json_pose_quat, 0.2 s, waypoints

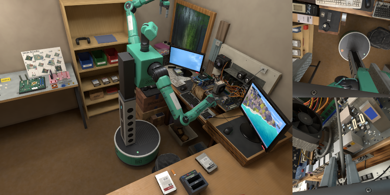R 649 -377 961, 80 38 -45, 3 -79 -61, 16. L 387 313 1587, 0 0 -100, 0 -100 0, 110. Base. Camera -583 -1287 2068, 36 68 -64, 90 -43 5
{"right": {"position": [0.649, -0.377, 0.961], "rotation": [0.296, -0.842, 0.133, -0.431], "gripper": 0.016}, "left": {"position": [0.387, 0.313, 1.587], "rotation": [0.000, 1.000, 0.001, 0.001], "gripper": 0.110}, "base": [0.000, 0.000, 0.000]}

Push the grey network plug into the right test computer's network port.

{"right": {"position": [0.654, -0.378, 0.961], "rotation": [0.296, -0.838, 0.135, -0.439], "gripper": 0.000}, "left": {"position": [0.391, 0.313, 1.586], "rotation": [0.001, 1.000, 0.001, -0.001]}, "base": [0.000, 0.000, 0.001]}
